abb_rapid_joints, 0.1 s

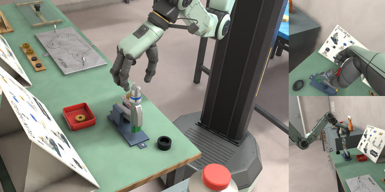R joints -4 23 106 -13 -92 17, 693 9 218, 4 0 -100, 95 -32 4, 56, tips 20 18 148, 31 94 150, 8 94 150, -13 49 78. Torso joints 684. Base. Camera 1302 503 747, -64 -48 -60, -63 77 5
MoveAbsJ [-3.6,22.7,106.2,-13.4,-91.7,17.5], vmax, fine, tool0;
g_MoveTo 56.2;
Set_thumb [19.6,18.3,148.5];
Set_index [31.1,93.6,150.2];
Set_middle [8.3,93.7,149.5];
Set_ring [-13.5,48.7,77.8];
Set_torso [683.8];
Set_base [0.0,0.0,0.0];

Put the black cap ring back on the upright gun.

MoveAbsJ [-3.6,19.1,111.1,-12.3,-86.2,16.9], vmax, fine, tool0;
g_MoveTo 57.7;
Set_thumb [19.7,17.2,148.5];
Set_index [31.1,94.5,150.2];
Set_middle [8.3,94.4,149.5];
Set_ring [-13.5,48.6,79.1];
Set_base [-0.1,0.0,0.0];
